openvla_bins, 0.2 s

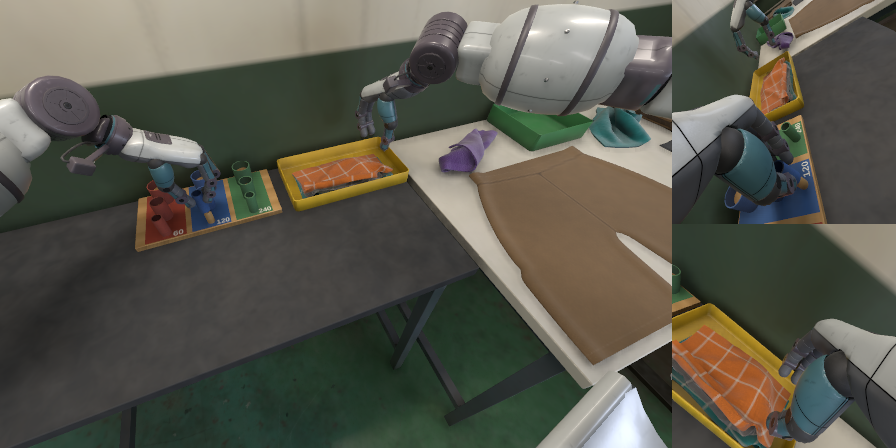R 98 -219 727, 0 66 75, -53 -64 56, 52, tips 21 22 153, 30 94 154, 6 94 154. L -294 -58 624, 1 64 77, -83 43 -35, 14, tips 21 -40 153, 30 -73 154, 6 -74 155. Head -32 49. Camera 529, 0 -66 -75

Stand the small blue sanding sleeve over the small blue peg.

128 128 128 128 128 128 112 128 128 128 128 128 128 128 128 128 129 130 129 128 128 128 0 128 128 128 128 128 128 128 128 128 128 128
